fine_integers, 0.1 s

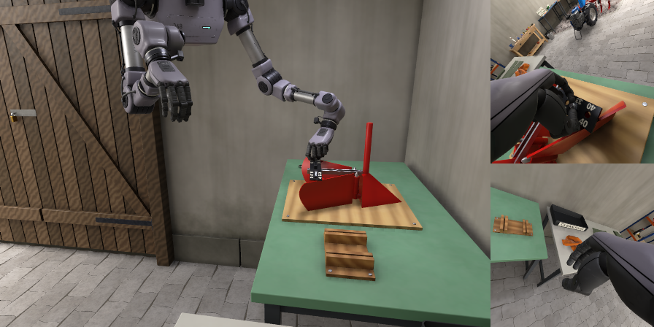R 474 -290 395, 0 0 -100, 100 0 0, 27, tips 15 26 125, 22 68 126, 5 68 125, -13 68 121, -33 69 109. L 402 347 127, 1 1 -100, -11 99 0, 4, tips 15 -32 108, 22 -58 110, 5 -44 63, -12 -42 56, -28 -39 52. Base. Camera 1238 -679 516, -75 59 -29, 62 78 -3
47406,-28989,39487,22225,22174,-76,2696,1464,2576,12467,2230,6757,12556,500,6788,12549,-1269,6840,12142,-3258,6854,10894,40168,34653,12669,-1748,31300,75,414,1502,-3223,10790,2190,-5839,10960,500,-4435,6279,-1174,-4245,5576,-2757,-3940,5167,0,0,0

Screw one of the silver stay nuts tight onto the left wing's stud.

47413,-28998,39494,22230,22182,-71,2743,1475,2583,12468,2260,6819,12560,500,6793,12546,-1297,6862,12190,-3280,6808,10894,40227,34523,12669,1401,31420,-31,0,1744,-4378,10268,2090,-4637,10257,500,-4437,6269,-1163,-4249,5568,-2716,-3867,5228,13,-6,-1
